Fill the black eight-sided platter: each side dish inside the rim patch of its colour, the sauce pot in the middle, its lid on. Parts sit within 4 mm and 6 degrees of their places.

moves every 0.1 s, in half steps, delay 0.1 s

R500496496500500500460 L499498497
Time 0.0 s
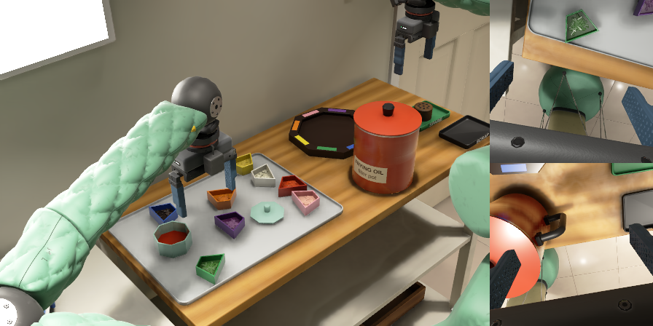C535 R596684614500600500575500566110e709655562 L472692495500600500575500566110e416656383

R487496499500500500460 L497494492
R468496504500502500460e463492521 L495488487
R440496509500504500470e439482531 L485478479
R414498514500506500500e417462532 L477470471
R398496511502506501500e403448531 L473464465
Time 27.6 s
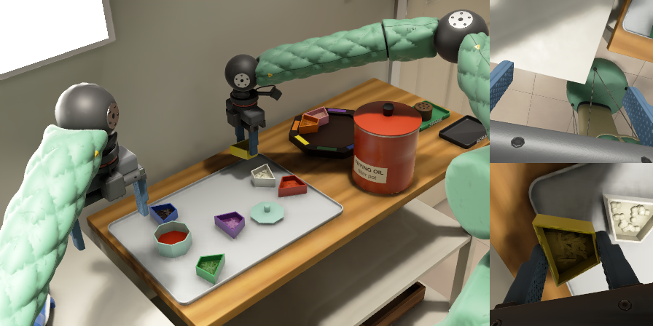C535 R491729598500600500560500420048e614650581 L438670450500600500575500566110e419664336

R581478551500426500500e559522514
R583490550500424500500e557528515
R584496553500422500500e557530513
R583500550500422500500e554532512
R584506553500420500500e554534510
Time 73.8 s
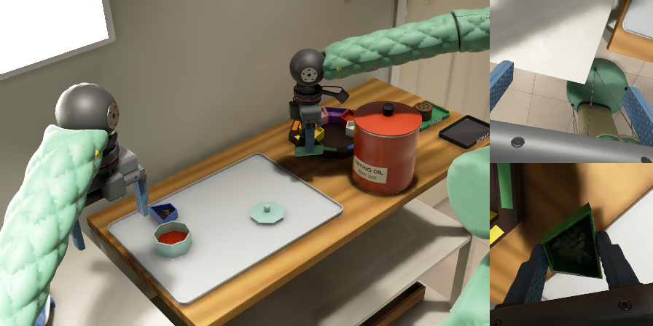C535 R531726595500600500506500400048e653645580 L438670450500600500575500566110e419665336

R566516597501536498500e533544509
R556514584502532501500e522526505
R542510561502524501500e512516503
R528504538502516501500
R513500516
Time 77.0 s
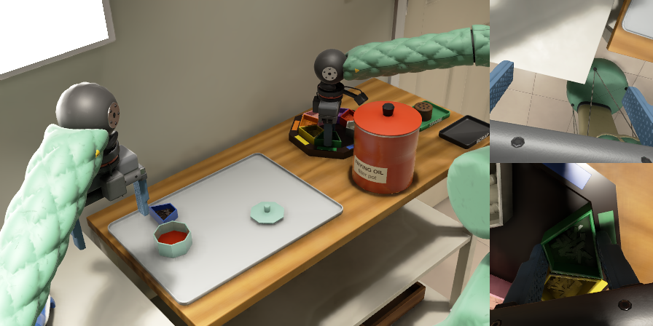C535 R546739619500600500476500403048e665659582 L438670451500600500575500566110e419665336

hold
R501492498
R501482498
R503472499e487488499
R503460499
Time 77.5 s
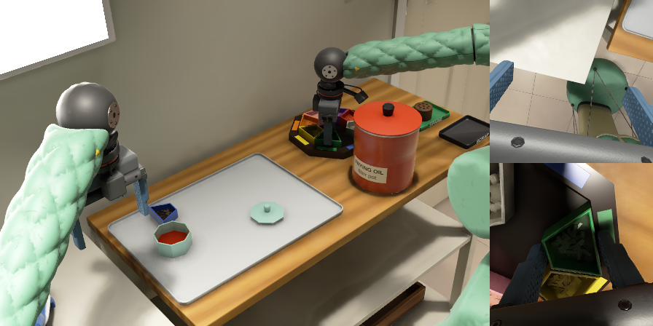C535 R546737619500600500476500403053e665659582 L438670451500600500575500566110e419665336

R492460492500502500500
R475474481500506500500
R452486465500510500508
R427490448500514500500e423480507
R408492435500516500500e404474505
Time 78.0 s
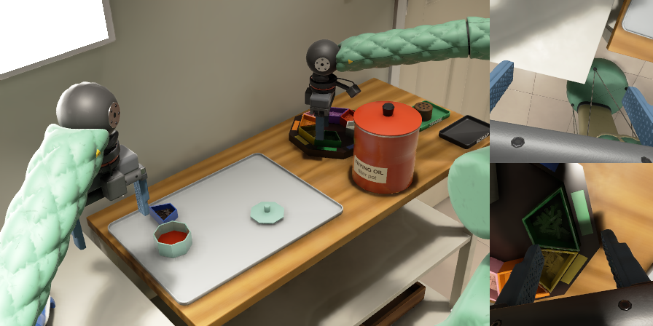C535 R538731614500600500470500405061e661654582 L438670451500600500575500566110e419665336

R399492430500518500500e396478504
R400494428500518500500e395484502
R398496427500520500500e390484497
R399496430499520502500e388486494
R400498432501518503500e389490490
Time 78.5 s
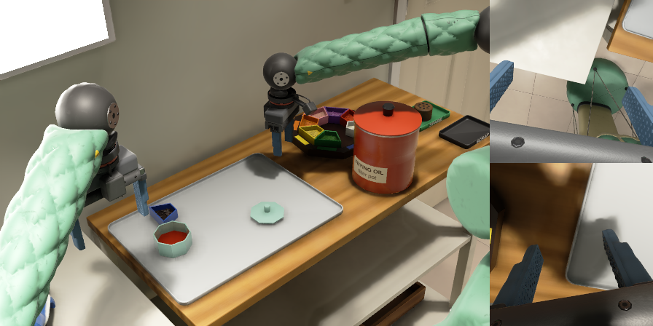C535 R511730595501600500454500411061e636647581 L437670450500600500575500566110e419665336

R401498430502518501500e387494485
R400498428500520500500e382496481
R401496430499520502500e386496476
R399496430499520502500
R401498430499518502500
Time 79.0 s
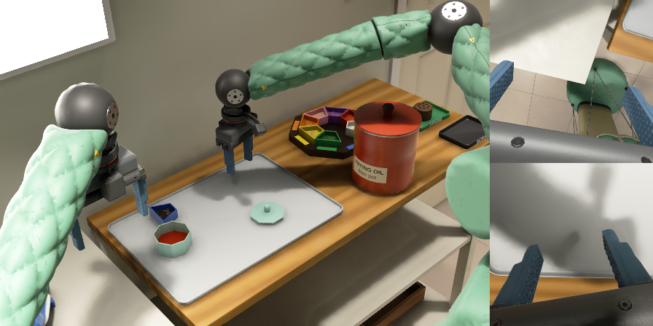C535 R483730576501600500439500421061e609643576 L437670450500600500575500566110e419664336

R399498430500518500500
R399500430500520500500e381510457
R401502430501520503500e386510452
R406504435501518503500
R415506438500516500500
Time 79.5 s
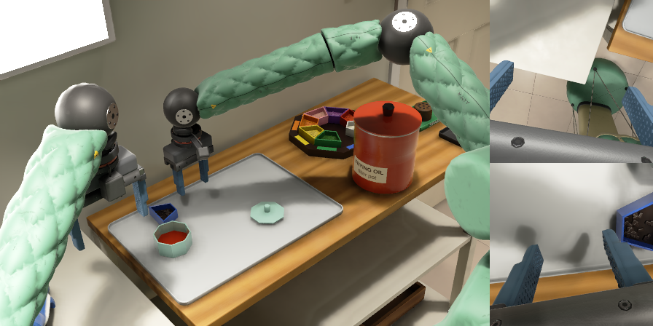C535 R455731557500600500425500433061e580642566 L437670450500600500575500566110e419664336

R433506452500514500500
R454504465499510502500
R475500481
hold
hold
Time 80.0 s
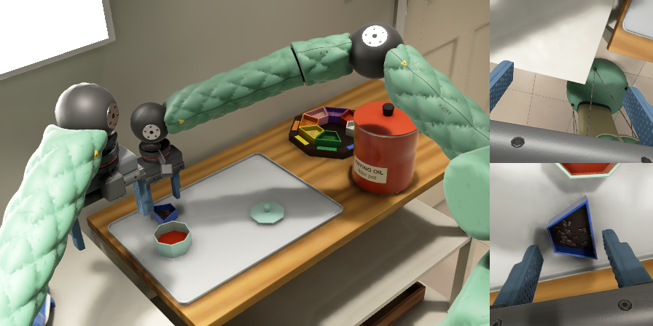C535 R440733547501600499420500440061e564645558 L438670450500600500575500566110e419664337

hold
hold
hold
hold
R504496502
hold
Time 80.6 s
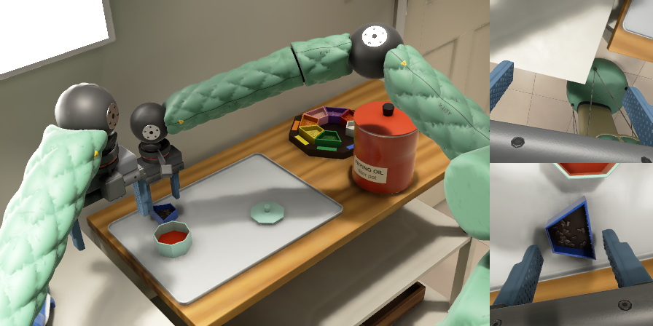C535 R440733547500600499420500440061e564645557 L437670450500600500575500566110e419664336

hold
hold
R504510500502502501500
R504522500502504501500
R504526500
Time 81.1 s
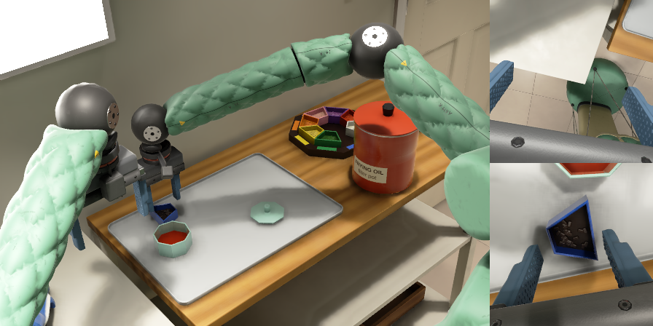C535 R441735548500600500419500441061e564645558 L438670450500600500575500566110e419664337

R504526502
R502522501
R503516499
R503510499
R504506500
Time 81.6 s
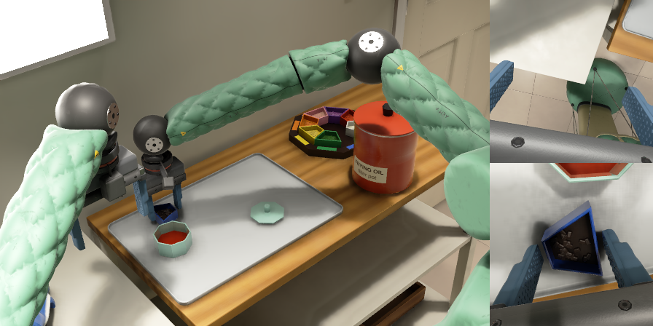C535 R441741548500600500419500442061e563649558 L437670450500600500575500566110e419664337

hold
hold
R502496501502500501481
hold
R503496499500500500500
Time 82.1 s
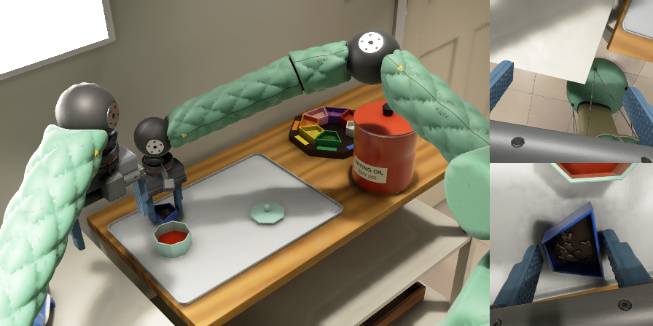C535 R441742548500600501419500442060e563649558 L438670450500600500575500566110e419664337

hold
hold
hold
R503484499500500500493
R503468499500500500504e489498491
R504450500e492486488
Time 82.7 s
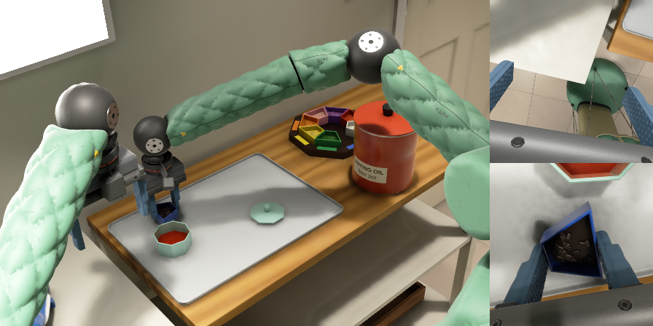C535 R441740548500600501419500442048e563649558 L437670450500600500575500566110e419664337

R506438502
R519444512500494500500
R536460528500486500500
R562470550500478500500
R583476565500470500500
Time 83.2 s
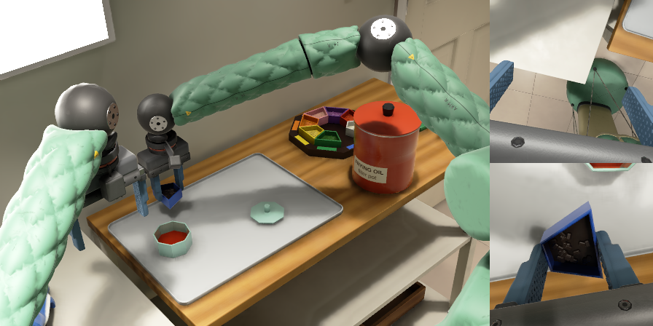C535 R446728552500600501423501436048e568642559 L437670450500600500575500566110e419664337

R595486572499464502500
R598492571500462500500e580516547
R600494572498462499500e580516542
R599496570498462499500
R601496569500464500500
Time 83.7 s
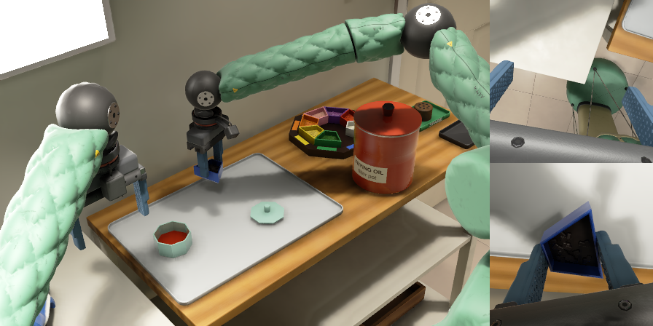C535 R471726571499600500449500414048e593642572 L438670450500600500575500566110e419664336

R605498570501462498500
R603496565501462498500e582522526
R607498566500462500500e588520522
R604496561500464500500
R604496561500464500500
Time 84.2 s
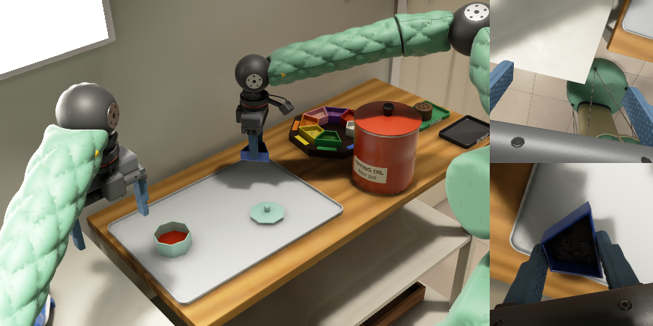C535 R499726590499600500482500402048e622646580 L438670450500600500575500566110e419664336

R606496562500462500500
R607498560500462500500e583526509
R610500557501462498500e585524503
R608498554500464500500e580528501
R611504555500462500500e583532498
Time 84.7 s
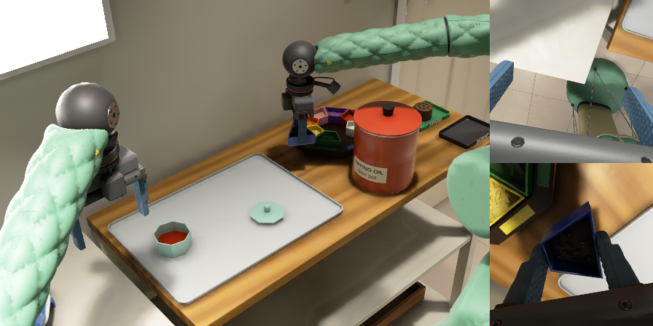C535 R527726606499600500518501402048e649653583 L438670450500600500575500566110e419664336

R611510555500462500500
R604514548501466498500
R591514541501470498500
R568512529498478499500
R544508519500486500500e520514498
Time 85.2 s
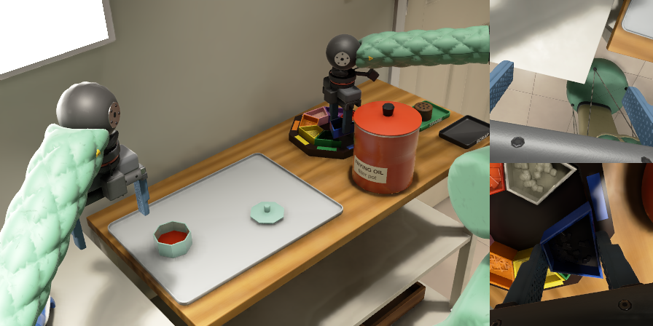C535 R554730619499600500547500412048e674662581 L438670451500600500575500566110e419665336

R521500507501492498500
R506496500
R499496497500500500500
hold
hold
hold
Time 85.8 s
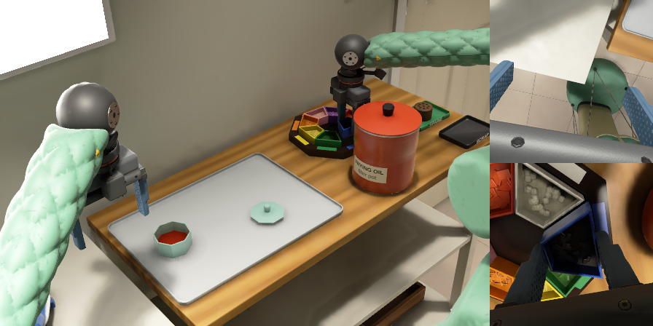C535 R558731621500600500552500414048e678664580 L438670451500600500575500566110e419664336

hold
R500496496
hold
R499496497
hold
hold
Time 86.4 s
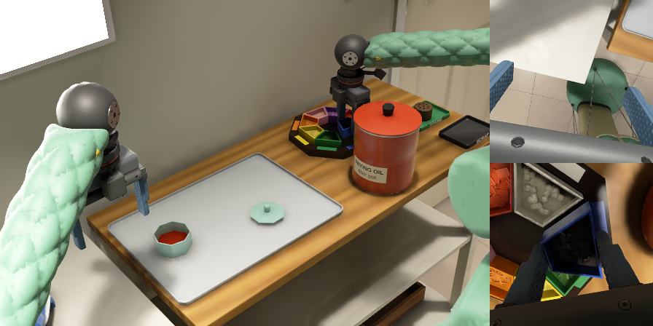C535 R558731620500600500552500414048e678663580 L438670451500600500575500566110e419664336

R501506498
R501514498500502500500
R502518501
R502518501
R500518500
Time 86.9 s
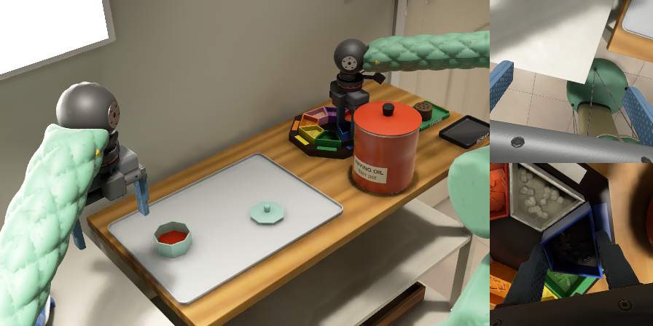C535 R558734621500600500551500414048e678665580 L438670451500600500575500566110e419664336

R500518500503500499500
R500516500
R501510498e485500505
R501506498e485500505
R501502498e485500505
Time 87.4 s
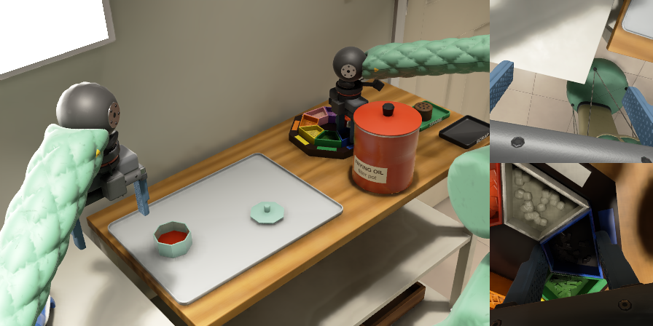C535 R558739621500600501551501414048e677666581 L438670451500600500575500566110e419664336

hold
hold
R501498498500500500510
R501498498500500500505
hold
hold
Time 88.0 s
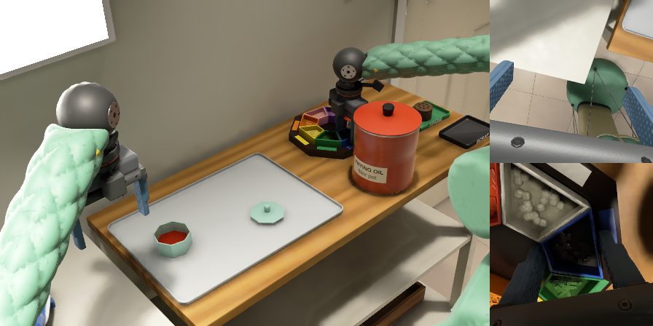C535 R558740621500600500551500414056e677666581 L438670451500600500575500566110e419665336

R501492498
R503484497
R503472497
R501460498
R490460494
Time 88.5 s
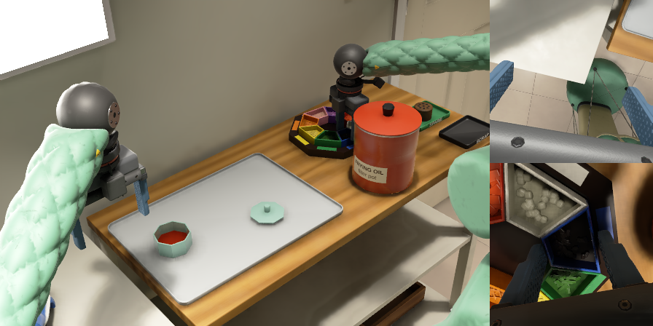C535 R558736621500600500551500414053e677665580 L438670451500600500575500566110e419665336

R473470482
R447480467500500500540e443478511
R418486448500502500500e420472514
R400490434e402474515
R396494428500502500500e397476513
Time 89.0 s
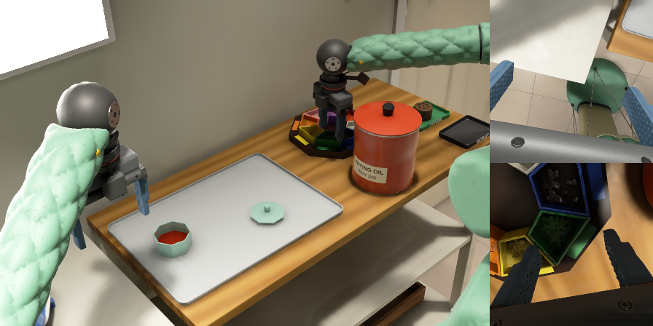C535 R544730613500600501550500414074e668660582 L438670451500600500575500566110e419664336

R392496422
R395494424
R399496421499502502500e387488505
R401498420e388484499
R400498417500502500500e388486494
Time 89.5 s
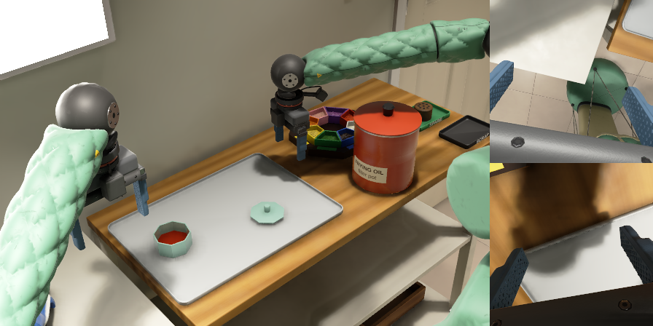C535 R515730592500600500549500413093e643654584 L438670451500600500575500566110e419665336

R401496415500502500500e385490491
R404496414e386494487
R406498413499502502500e388496483
R408500409e387498479
R412496409499502502500e390498473
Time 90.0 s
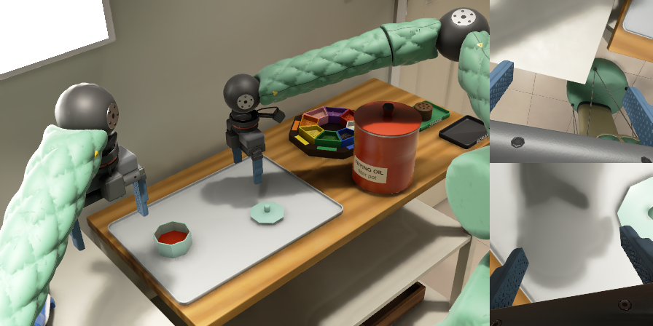C535 R488730569501600500547500412093e614649580 L437670450500600500575500566110e419664336

R413496407
R414496405502502501500
R415498404502502501500
R417500402499502502500e391504454
R425504406499502502500
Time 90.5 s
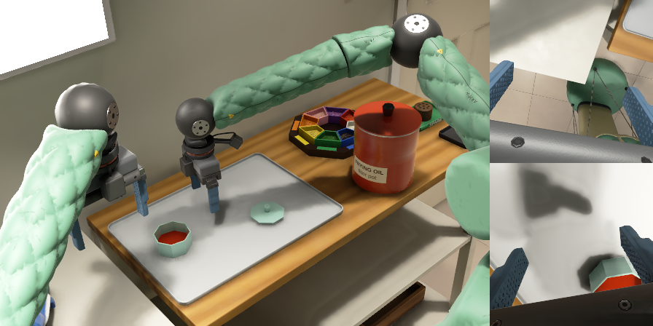C535 R463730543501600501545500411093e587647571 L437670450500600500575500566110e419664336

R430502408
R448502428
R463500448499502502500
R479498472
hold
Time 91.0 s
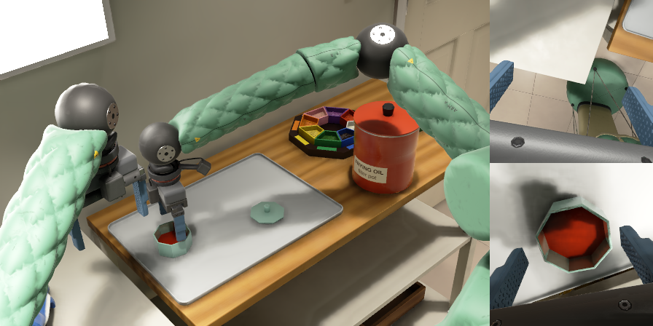C535 R448731524500600500544500410093e567647561 L437670450500600500575500566110e419664337

hold
hold
hold
hold
hold
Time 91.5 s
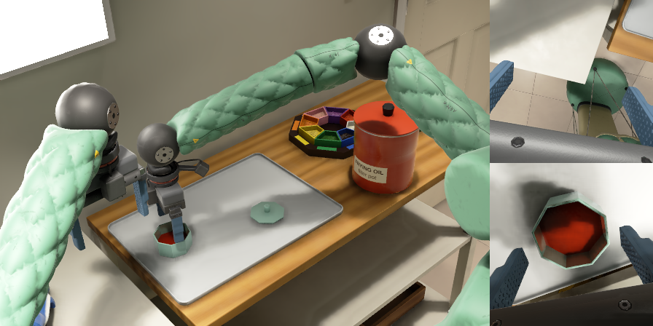C535 R447731523500600500544500410093e566647560 L438670450500600500575500566110e419664337

R504498500
hold
hold
R504496502
hold
R502498501
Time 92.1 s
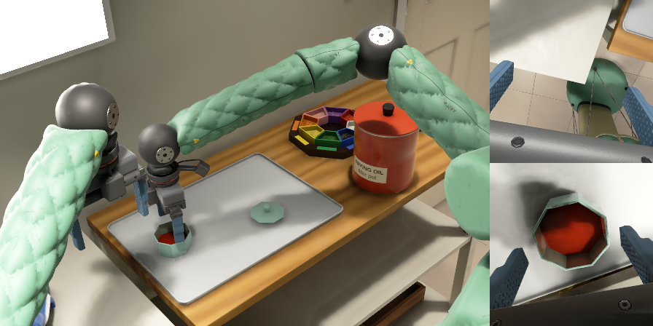C535 R448731523500600500544500410093e566647560 L437670450500600500575500566110e419664337

R503506499
R503514499
R503518499
R503518499
R503514499
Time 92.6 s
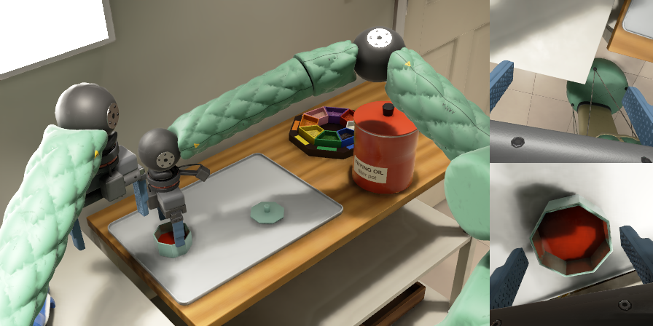C535 R448735523500600500544500410093e566649561 L437670450500600500575500566110e419664337

R503508499500498500500e483510493
R502502501e483510493
R503498499500500500500
hold
R504496502500500500479
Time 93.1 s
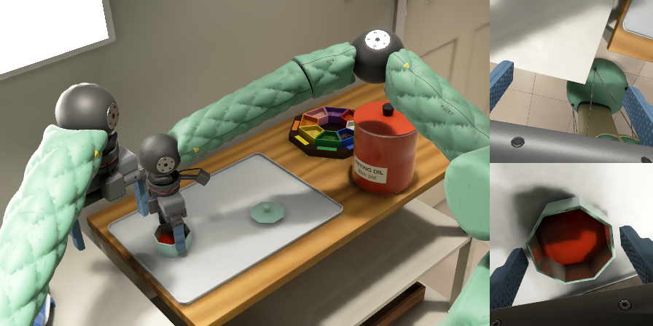C535 R448737523500600500544500410093e565650560 L438670450500600500575500566110e419664337

hold
R503496499
hold
hold
R502496501500500500492
hold
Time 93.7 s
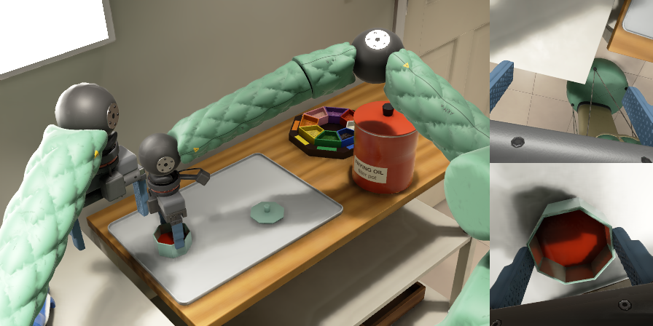C535 R448737523500600500545500410078e565650560 L437670450500600500575500566110e419664337

hold
hold
R504490500
R504480500
R503468499
R504460502
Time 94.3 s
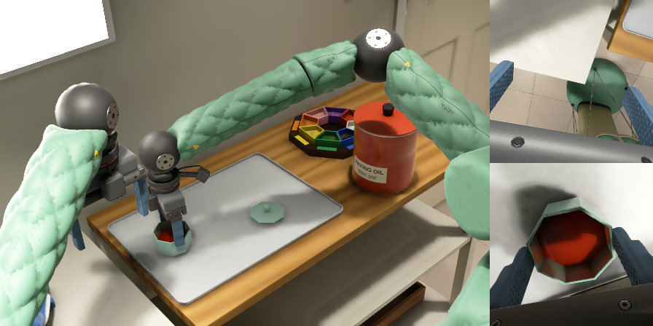C535 R448735523500600500545500410078e565649560 L437670450500600500575500566110e419664337

R514452512
R528448527
R545452547
R560460564e555494529
R569476572500498500500e560498532
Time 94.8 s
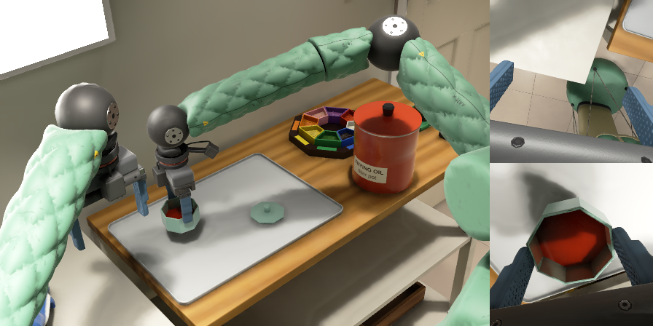C535 R455723531500600500545500410078e573644563 L438670450500600500575500566110e419664337

R571486573e562506533
R572494576e564512533
R570496575e562516533
R570496575500498500500e561516530
R570496575e560518527
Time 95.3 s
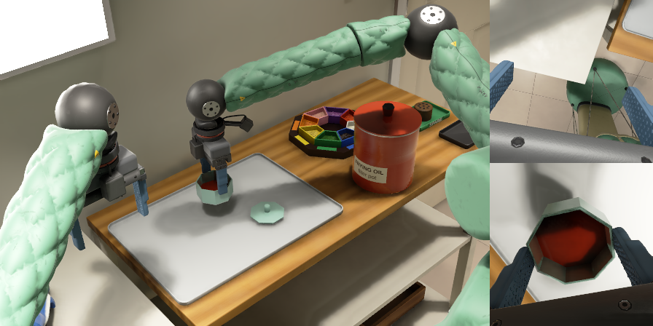C535 R473721551500600500546500411078e595643573 L438670450500600500575500566110e419664336

R572496576500498500500e563518524
R574498577e562518522
R572496576e561516519
R572496576500498500500
R572496576
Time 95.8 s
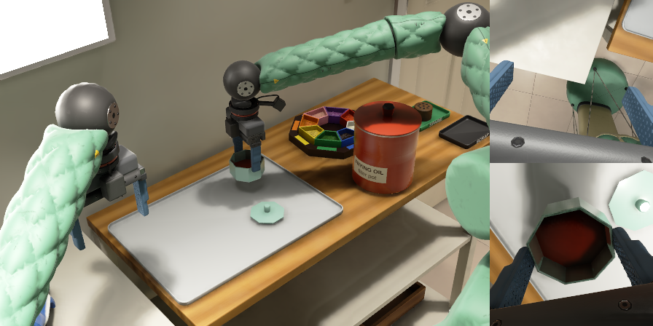C535 R492721572500600500547500412078e616646579 L438670450500600500575500566110e419664336

R572498576
R570496575501498498500e552520511
R570496575e549514507
R571496573e552516506
R572498576e552520506
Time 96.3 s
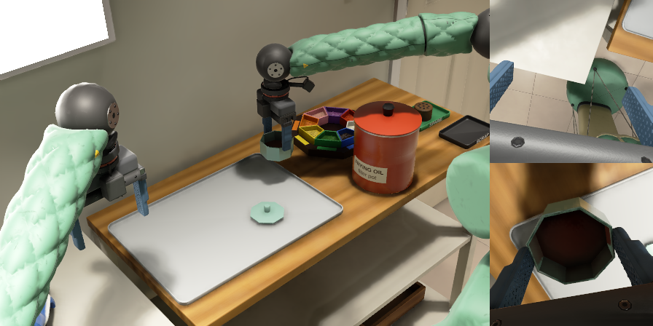C535 R511721593501600500549500413078e635650582 L438670450500600500575500566110e419664336

R574498577500498500500e548522505
R572496576e544522503
R574498577e542522503
R572498576500498500500e538520503
R572502578e536522502
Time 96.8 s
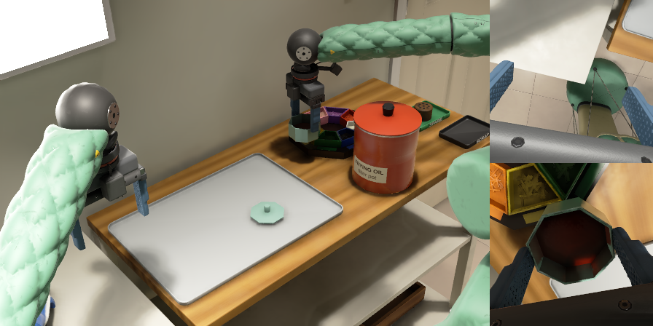C535 R530722614500600500550500413078e652654583 L438670451500600500575500566110e419665336

R570510575e529526503
R566514569e525524502
R558514559500498500500e516520502
R542510544e507516503
R527506529e497508503
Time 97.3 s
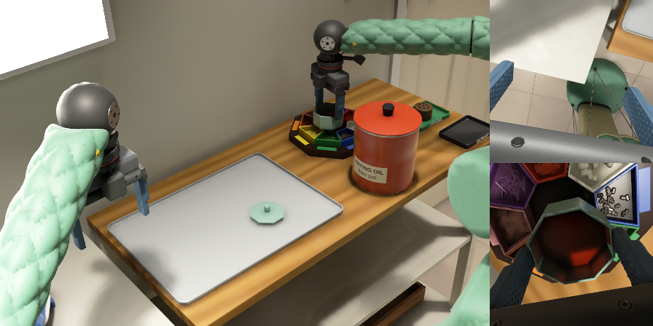C535 R548725632500600499551499414078e663660583 L438670451500600500575500566110e419665336

R512500512e492506503
hold
hold
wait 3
R500496496
hold
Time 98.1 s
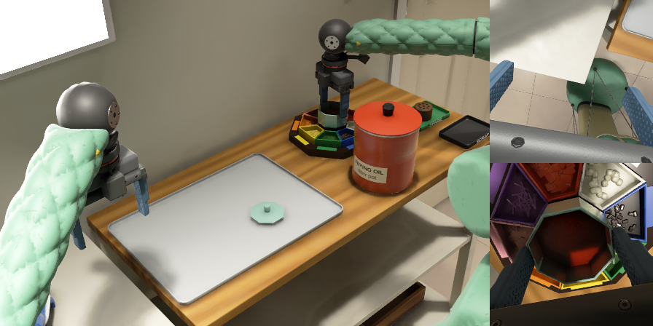C535 R550726635500600500551500414078e665661583 L438670451500600500575500566110e419664336

hold
hold
R503500499
R503506499502498501500
R503512499
